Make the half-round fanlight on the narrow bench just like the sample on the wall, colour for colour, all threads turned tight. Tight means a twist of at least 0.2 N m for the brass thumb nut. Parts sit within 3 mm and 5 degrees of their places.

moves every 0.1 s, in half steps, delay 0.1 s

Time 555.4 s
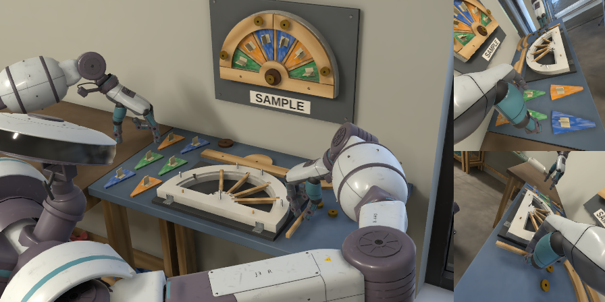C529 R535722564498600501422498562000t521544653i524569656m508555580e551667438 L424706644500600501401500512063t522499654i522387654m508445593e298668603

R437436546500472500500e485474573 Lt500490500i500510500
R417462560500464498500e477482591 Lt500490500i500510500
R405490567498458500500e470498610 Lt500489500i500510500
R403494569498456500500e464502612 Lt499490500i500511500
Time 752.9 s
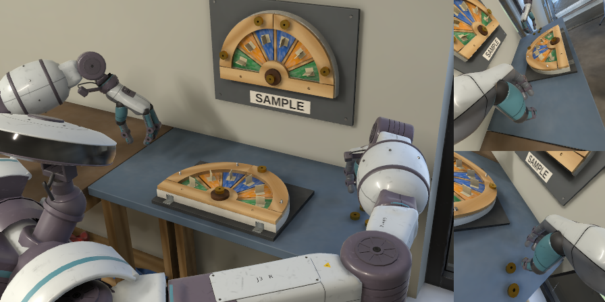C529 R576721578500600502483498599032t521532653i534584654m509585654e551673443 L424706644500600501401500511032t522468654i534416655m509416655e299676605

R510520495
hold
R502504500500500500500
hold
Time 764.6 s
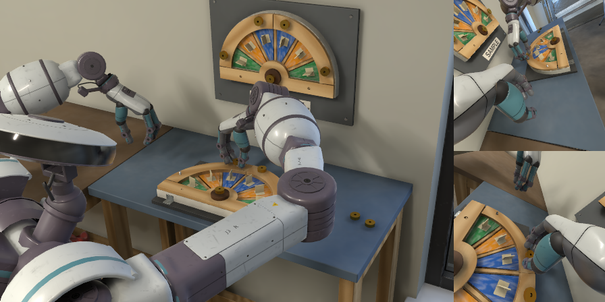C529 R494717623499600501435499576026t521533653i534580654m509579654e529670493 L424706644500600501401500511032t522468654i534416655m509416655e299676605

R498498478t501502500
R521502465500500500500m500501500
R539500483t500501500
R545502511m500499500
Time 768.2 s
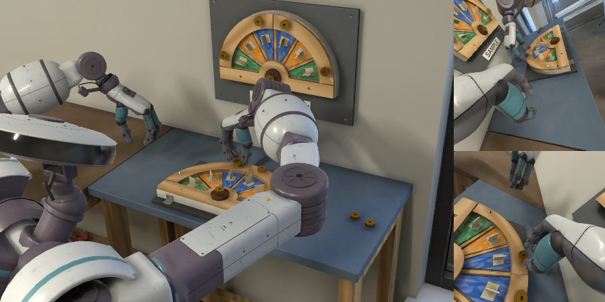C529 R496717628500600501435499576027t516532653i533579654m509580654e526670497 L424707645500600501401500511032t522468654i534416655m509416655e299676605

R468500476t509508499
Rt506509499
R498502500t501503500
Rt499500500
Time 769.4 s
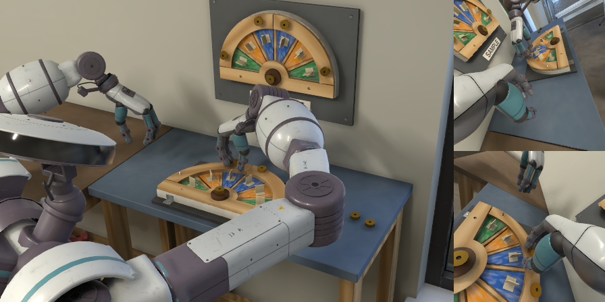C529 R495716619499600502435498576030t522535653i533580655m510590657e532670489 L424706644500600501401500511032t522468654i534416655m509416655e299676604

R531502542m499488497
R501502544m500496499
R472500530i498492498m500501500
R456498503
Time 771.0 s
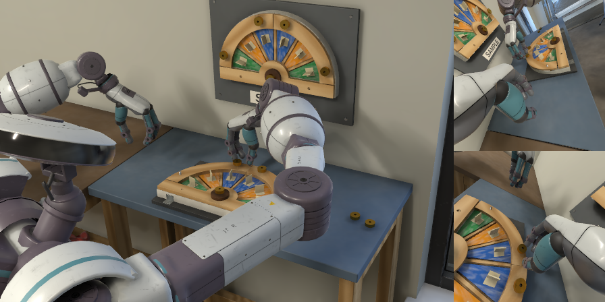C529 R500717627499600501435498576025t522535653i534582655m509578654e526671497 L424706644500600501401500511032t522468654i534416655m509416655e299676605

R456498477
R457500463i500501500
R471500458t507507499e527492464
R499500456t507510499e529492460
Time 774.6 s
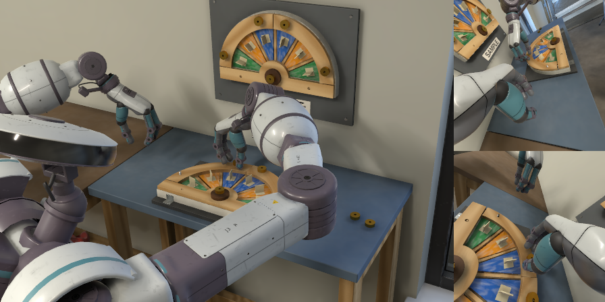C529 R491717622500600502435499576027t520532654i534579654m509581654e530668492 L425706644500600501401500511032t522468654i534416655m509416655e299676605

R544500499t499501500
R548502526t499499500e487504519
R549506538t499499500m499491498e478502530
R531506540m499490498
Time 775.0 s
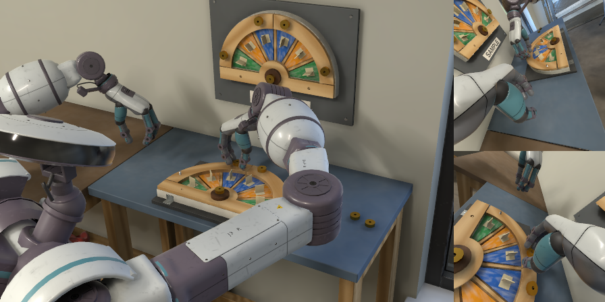C529 R497716621499600502435498576028t522536653i534581655m509588656e531669491 L424706644500600501401500511032t522468654i534416655m509416655e299676604

R501506544i498494499m500497499
R472504530i498493499m500501500
R456500503
R456498475i500499500e518488477
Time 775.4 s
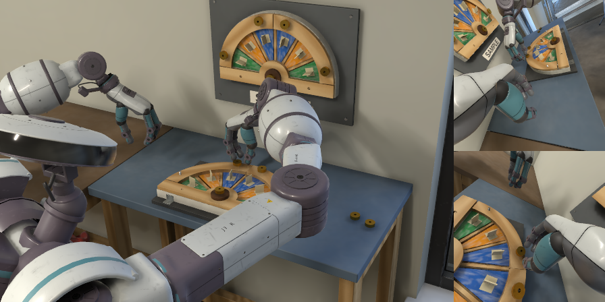C529 R498717628499600501435498576024t522535653i534581655m509579654e525670498 L425707644500600501401500511032t522468654i534416655m509416655e299676605

R457498463i500501500e522488472
R470498470t508506500e518492475
R499496488t509509499
R526494502t502504499
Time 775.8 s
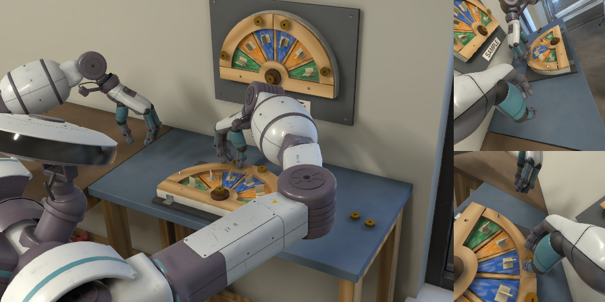C529 R491717623500600502435499576029t520531654i533580654m509581654e529668493 L425706644500600501401500511032t522468654i534416655m509416655e299676605

R532492506t500504500i500498500m500499500
R522494502t499505499i500497499m500498499
hold
Rt500505499i500497500m500497500
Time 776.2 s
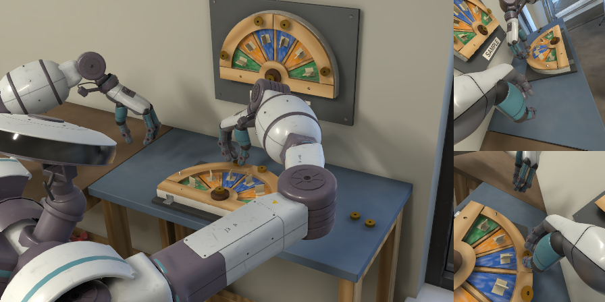C529 R496715623499600501435499576021t522538653i533579654m509580654e529668493 L424706644500600501401500511032t522468654i534416655m509416655e299676605

Rt499497501i500502501m500501501
Rt499497501
Ri500501500m500500501
Rm500499500
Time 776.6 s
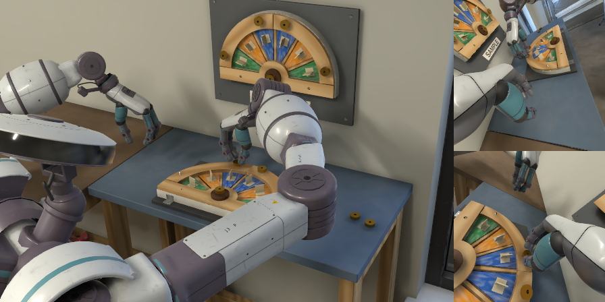C529 R496715623500600501435499576020t522539653i533579655m509579654e529668493 L424706644500600501401500511032t522468654i534416655m509416655e299676605

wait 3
R500500502
hold
R498500502
hold
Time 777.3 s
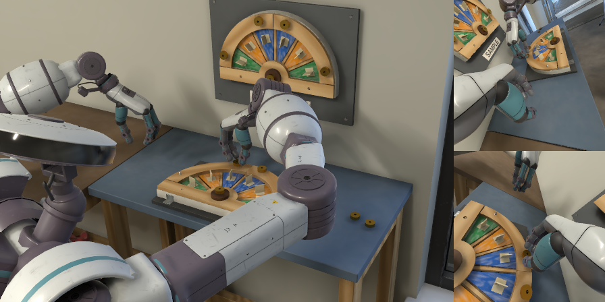C529 R496715624500600501435499576020t522538653i533579654m509578654e529668493 L424706644500600501401500511032t522468654i534416655m509416655e299676605

hold
hold
R502500498t500503500i500498500m500497500
Rt500502500i500499500m500499500
R502500498t501511497i500495499m500495498
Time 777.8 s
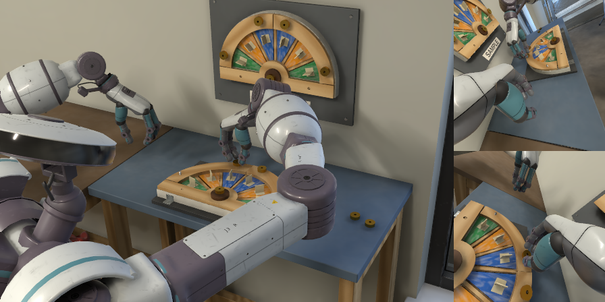C529 R496715623500600501435499576017t522539653i533578654m509577654e529668493 L424706644500600501401500511032t522468654i534416655m509416655e299676605

Rt500501500i500498500m500498500
Rt499501501i500497501m500497501
Ri500497501m500502501
Rt500502501i500495500
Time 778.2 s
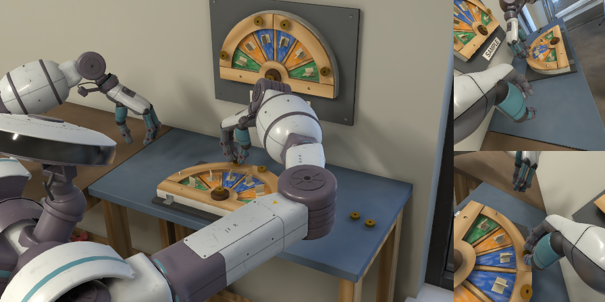C529 R496715623500600502435499576011t522543653i533574655m509574655e529668493 L424706644500600501401500511032t522468654i534416655m509416655e299676605

Rt500504500i500494500
Rt500505500i500494500
Rt500506500i500494500
Rt500506500i500495499
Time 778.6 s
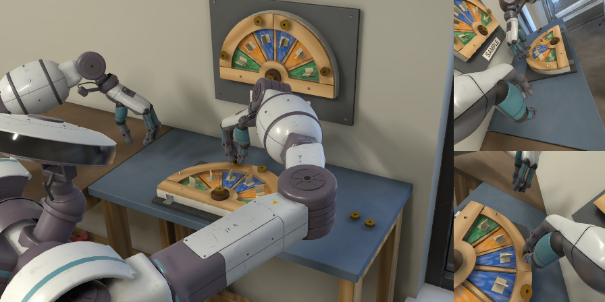C529 R496715623500600502435499576006t522546654i534569656m509577655e529668493 L424706644500600501401500511032t522468654i534416655m509416655e299676605

Rt500507498i499494498m500496499
Rt502517493i498490496m500491497
Rt503524489i496486494m499487495
Rt503526489i496485494m499488495
R502504498500502500500
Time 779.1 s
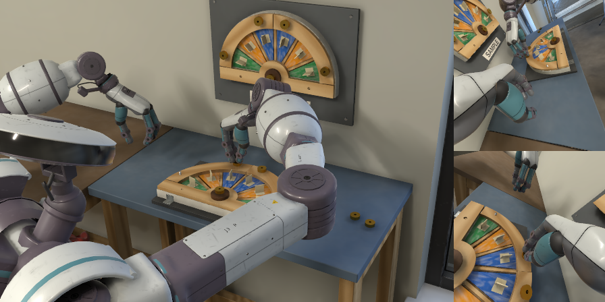C529 R496715623500600502435499576000t521550653i534566655m509574654e529668493 L424706644500600501401500511032t522468654i534416655m509416655e299676605

R502504500500516500500
R502504500500532500500e514472479
R502506500500540500500
R502506500500542500500
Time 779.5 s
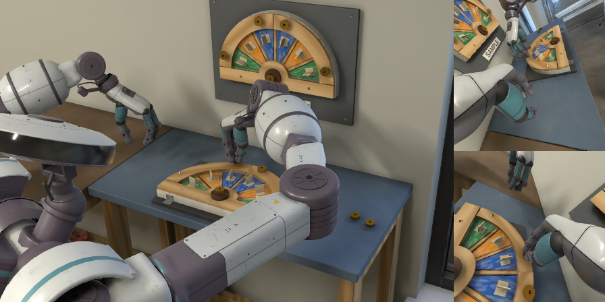C529 R496715623499600502443498582000t519550653i534565655m508574654e530666491 L424706644500600501401500511032t522468654i534416655m509416655e299676605

R502506500500542500500
R504504500498542500500e503452482
R504504500498544500500
R504504500500544500500
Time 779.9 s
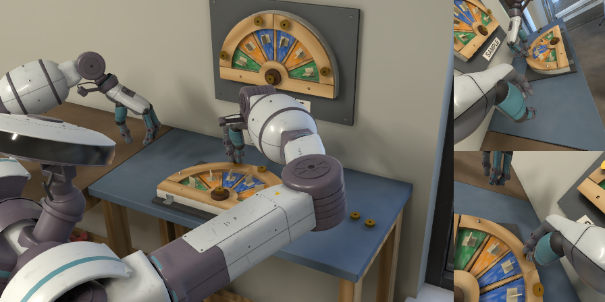C529 R495715623500600502469498595000t515551652i533563654m508575655e532658487 L424706644500600501401500511032t522468654i534416655m509416655e299676605

R504504500500542500500e488444497
R504504500500540500500
R504504500498528498500
R504504500
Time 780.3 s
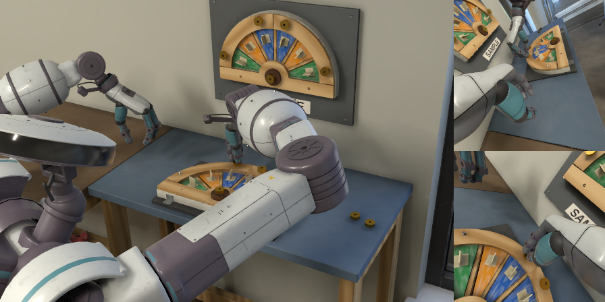C529 R495715623500600502498498600000t514551652i533562654m508575655e530647486 L424706644500600501401500511032t522468654i534416655m509416655e299676605

hold
hold
hold
hold
R504504500500518500500
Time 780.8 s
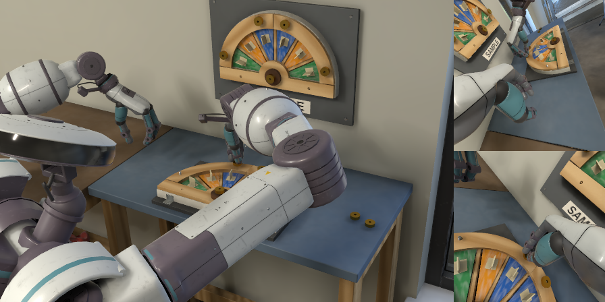C529 R495715623501600502503498600000t514552652i533562654m508575655e529646487 L424706644500600501401500511032t522468654i534416655m509416655e299676605

R504504500498534500500
R504504500498542500500e475458516
R504504500498544500500
R504504498498544500500
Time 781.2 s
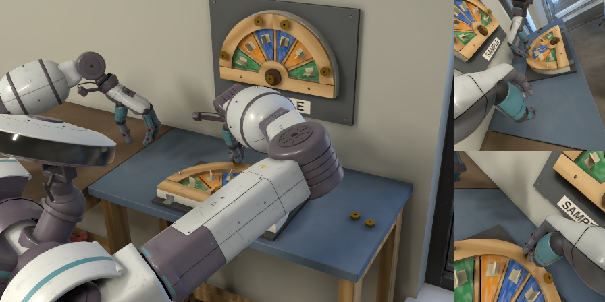C529 R495715623500600502520498598000t512552652i533561654m509576655e527641488 L424706644500600501401500511032t522468654i534416655m509416655e299676605

R504504498498542500500
R504504498498528500500
hold
hold
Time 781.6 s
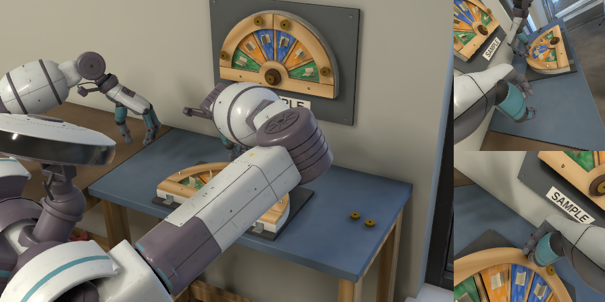C529 R495715624501600502544498590000t510553651i533560653m509576655e523636491 L424706644500600501401500511032t522468654i534416655m509416655e299676605

hold
hold
R504504496498520500500e483484513
R504504496498536500500
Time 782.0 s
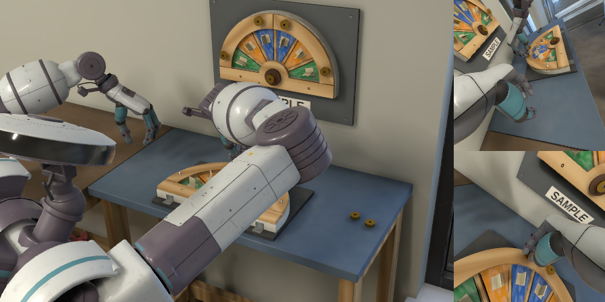C529 R495715624501600502546498589000t510553651i533560653m509577655e522636491 L424706644500600501401500511032t522468654i534416655m509416655e299676605

R504504498498544500500e480504527
R504504496498542500500e486518527
R506504496498528500500
hold
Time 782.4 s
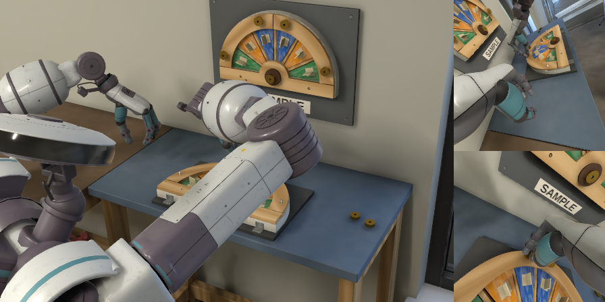C529 R495715624501600502566497575000t508554650i533559653m509577655e519636496 L424707645500600501401500511032t522468654i534416655m509416655e299676605

hold
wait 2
R502500498500500500500
hold
R502500498
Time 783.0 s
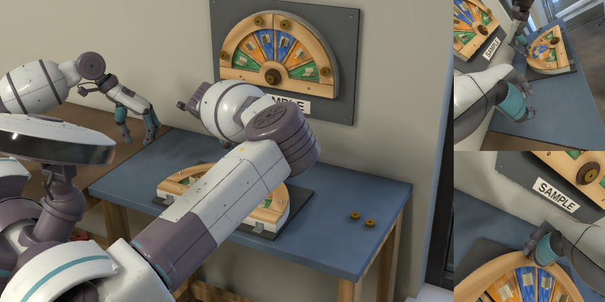C529 R495715624502600502569497573000t508554650i532558653m509577655e518636497 L424706644500600501401500511032t522468654i534416655m509416655e299676605

hold
R500500500500500500500
hold
hold
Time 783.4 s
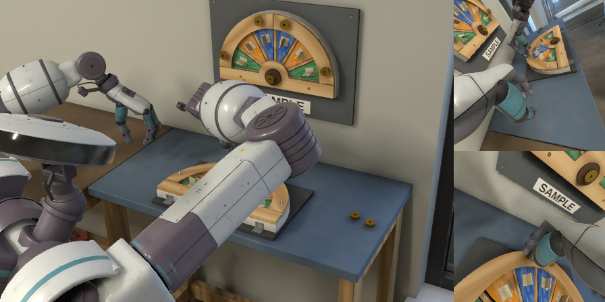C529 R495715624502600503568497573000t508554650i532558653m509577655e518636497 L424706644500600501401500511032t522468654i534416655m509416655e299676605

hold
R500500500500500500500
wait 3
Ri498493496m499485493
Rt515515495i499498498m499488495
Rt511500500i501508501m500494498
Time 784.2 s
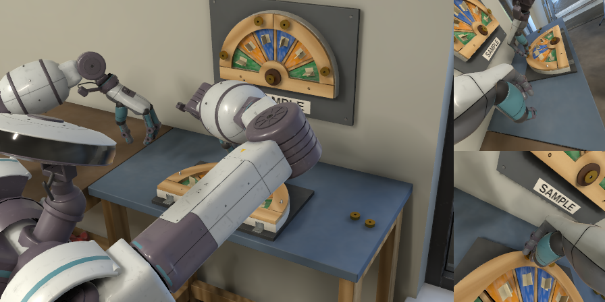C529 R495715624502600503567496574000t508554650i532558653m509577655e518636497 L424706644500600501401500511032t522468654i534416655m509416655e299676605

Rt509489502i503515502m500498499
Rt509487503i502512502m500499500
Rt508487502i500512501m500499499
Rt507491502i499506501
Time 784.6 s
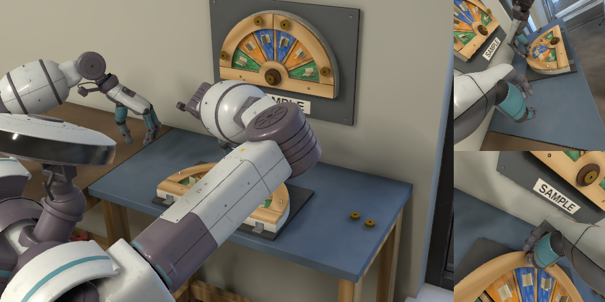C529 R495715624502600503568496574008t517546652i535571654m509577655e518636497 L424706644500600501401500511032t522468654i534416655m509416655e299676605

Rt504497501
R500500498t500499500i500502500m500500499
R509486493496504502500t499497500i500504500m500504500
R521472484496502502500t499494500i500507500m500508500
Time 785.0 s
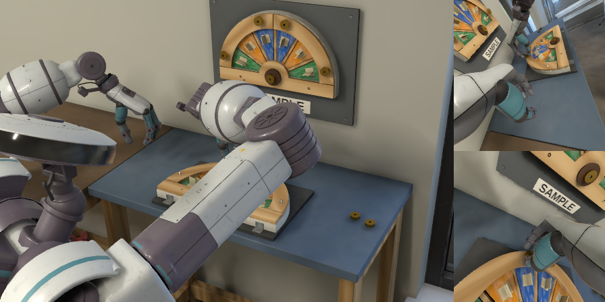C529 R495715624502600503568497574019t523538654i534577655m509578654e518636497 L424706644500600501401500511032t522468654i534416655m509416655e299676605

R549470465498492500500
R574482443500480500500m500503500e558496424
R595496429500474500500e572504399
R602504423500472502500e572514393
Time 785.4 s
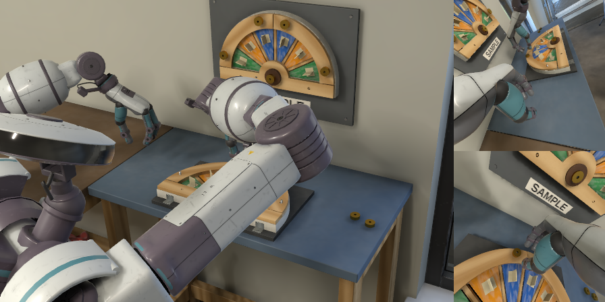C529 R503710618502600501564498577032t522532654i534584655m509585654e524634488 L424706645500600501401500511032t522468654i534416655m509416655e299676604

R604512423500470502500e570528391
R604510425500470500500e562528388
R604510423500470500500e554532394
R604508421500470500500e548536395
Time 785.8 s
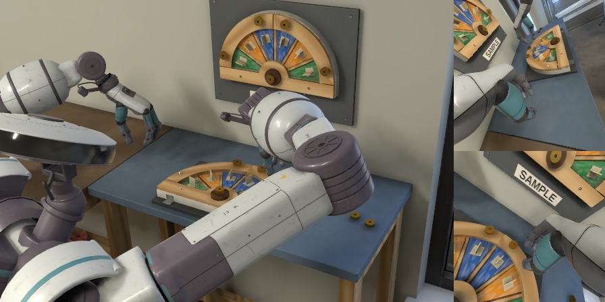C529 R521711604502600501549498587032t522532654i534584655m509585654e538638466 L424706644500600501401500511032t522468654i534416655m509416655e299676604

R606508422500470502500e541540399
R606510423500472502500e535544408
R606510425500472500500e528546418
R602510425500472500500e523548426
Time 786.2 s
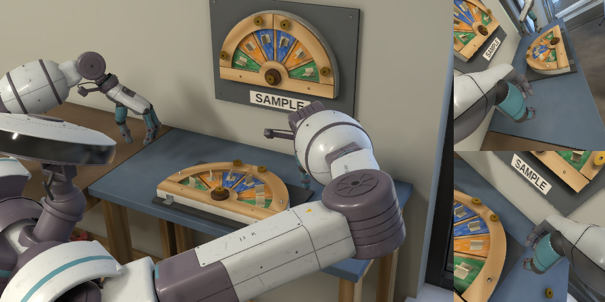C529 R545713586501600501527498596032t522532654i534584655m509585654e547646445 L424706644500600501401500511032t522468654i534416655m509416655e299676604

R593516431500474500500e519550435
R582516442500476500500e513546453
R561532456498482500500e510544473
R542536471498488500500e505532480
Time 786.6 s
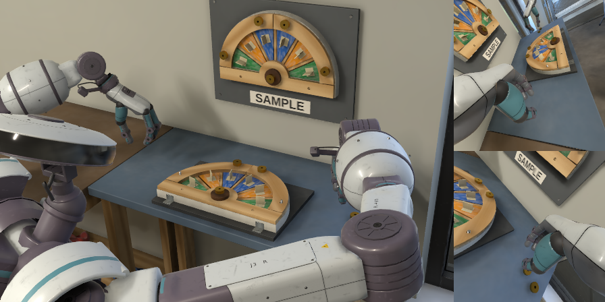C529 R564716572501600502508498600032t522532654i534584655m509585654e551656431 L424706644500600501401500511032t522468654i534416655m509416655e299676605

R519538485
R508526495
R500518498
R500506500
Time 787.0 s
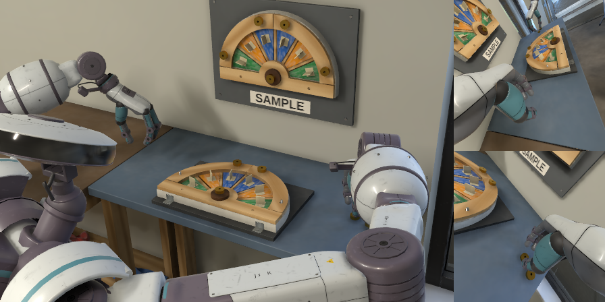C529 R570723568501600501502499600032t522532654i534584655m509585654e551661429 L424706644500600501401500511032t522468654i534416655m509416655e299676605

hold
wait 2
R502502496
R502504494502502500500
R502512494
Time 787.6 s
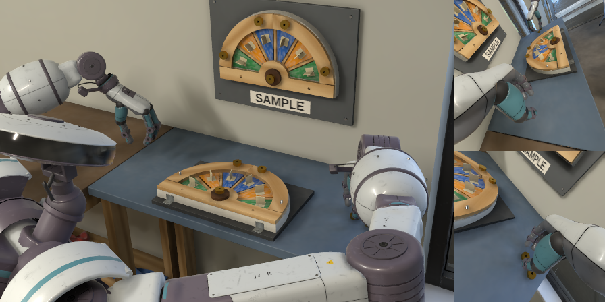C529 R570724568501600501503499600032t522532654i534584655m509585654e552662429 L424706644500600501401500511032t522468654i534416655m509416655e299676605

R500518498
R500520502
R500516502
R500512500
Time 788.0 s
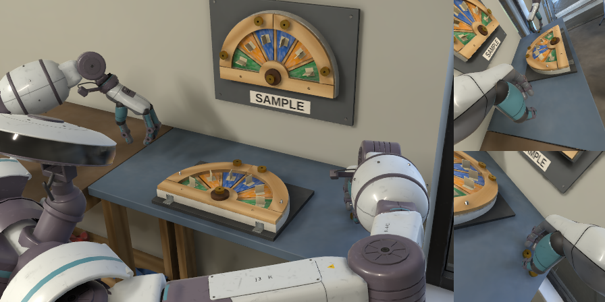C529 R570727567501600502504498600032t522532654i534584655m509585654e552663428 L424706644500600501401500511032t522468654i534416655m509416655e299676605

R500508500
R500506500
hold
Rt500503500i500498500m500498500
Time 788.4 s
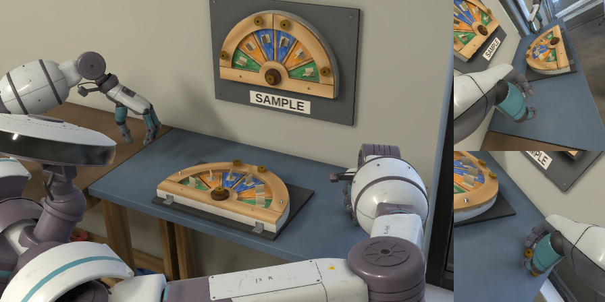C529 R570729567501600502504498600032t522532654i534584655m509585654e552664428 L424706644500600501401500511032t522468654i534416655m509416655e299676605

Rt500507500i500495500m500495500
Ri500495500m500495500
Rt500507499i500495500m500495500
Rt500506499i500495500m500495500
Rt500505500i500495500m500495500
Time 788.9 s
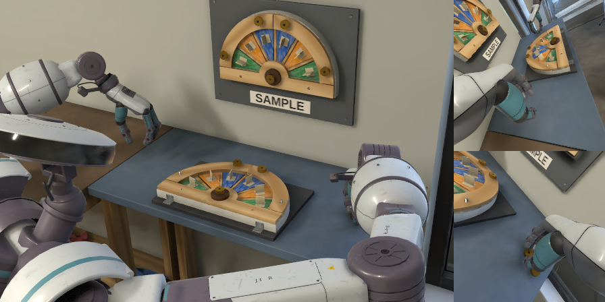C529 R570729567501600502503498600021t522538654i534579655m509579654e552664428 L424706644500600501401500511032t522468654i534416655m509416655e299676605

Rt500502499i500499499m500499499
Rt500507498i499498499m500498499
R500504500t501512496i499496498m500496498
hold
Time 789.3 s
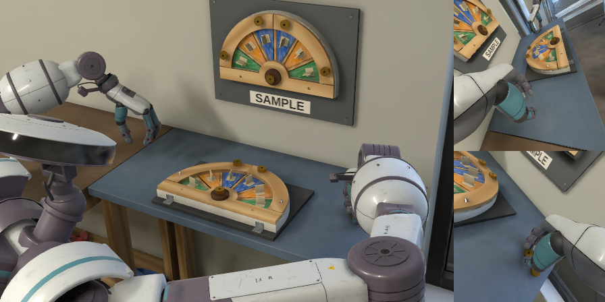C529 R570729567501600502503498600018t521539653i534577655m509577654e552664428 L424706644500600501401500511032t522468654i534416655m509416655e299676605

Rt501512497i499494499m499495498
hold
Rt501511497i499494498
hold
